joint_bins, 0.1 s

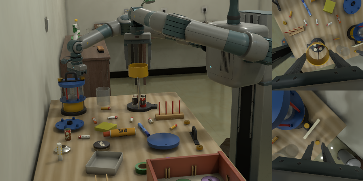R joints 105 49 -124 67 -71 74 0, 698 -506 49, 0 0 -100, 22 -98 0, 34. L joints 108 -13 -86 81 107 -92 -28, 468 -227 227, 0 0 -100, 84 -54 0, 100. Torso joints 618. Base. Camera 1364 1465 688, -44 -85 -30, -88 47 -3

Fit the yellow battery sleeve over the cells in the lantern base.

128 128 128 128 128 128 128 67 127 128 128 129 127 128 128 187 128 128 128 128
